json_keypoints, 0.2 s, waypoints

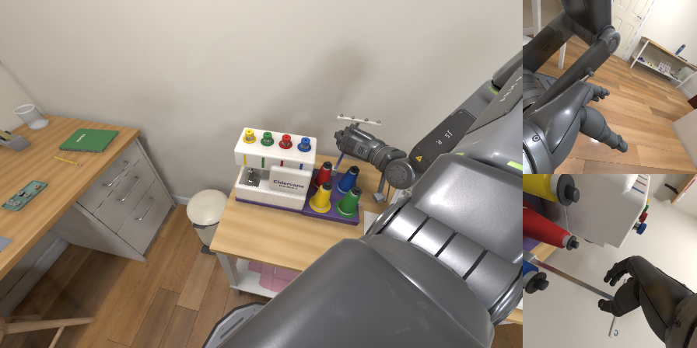R 292 -584 1003, 56 -77 -28, 81 58 2, 34, tips 15 17 125, 24 66 125, 6 66 125, -9 40 66, -22 39 59. L -83 334 540, -77 44 -47, 51 86 -3, 96, tips 15 12 123, 21 -106 124, 4 -106 125, -13 -107 122, -28 -104 102. Base. Head -37 49. Camera 59 -49 1419, 51 -40 -76, -61 -80 1
{"right": {"points": [223.8, -491.3, 1036.9, 269.5, -600.1, 1002.2, 313.5, -568.4, 1003.2], "thumb": [15.1, 16.9, 124.8], "index": [23.8, 66.0, 125.3], "middle": [6.5, 66.2, 124.9], "ring": [-9.5, 40.4, 65.8], "little": [-21.5, 39.3, 59.4]}, "left": {"points": [9.6, 281.5, 595.5, -53.3, 384.0, 538.1, -112.1, 284.1, 541.1], "thumb": [15.0, 12.0, 123.1], "index": [21.1, -105.7, 124.2], "middle": [4.0, -106.2, 125.3], "ring": [-12.6, -106.9, 121.5], "little": [-28.2, -104.4, 102.2]}, "base": [0.0, 0.0, 0.000], "head": [-0.650, 0.851]}

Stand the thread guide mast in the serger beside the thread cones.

{"right": {"points": [217.4, -498.1, 1051.6, 267.8, -602.2, 1012.1, 304.6, -574.1, 1012.1], "thumb": [15.1, 24.6, 124.3], "index": [24.0, 66.6, 125.4], "middle": [6.6, 66.9, 125.1], "ring": [-9.5, 40.6, 66.1], "little": [-21.3, 39.4, 59.6]}, "left": {"points": [9.6, 281.5, 595.3, -53.2, 384.1, 537.9, -112.0, 284.2, 540.9]}, "base": [-0.1, 0.1, 0.000]}
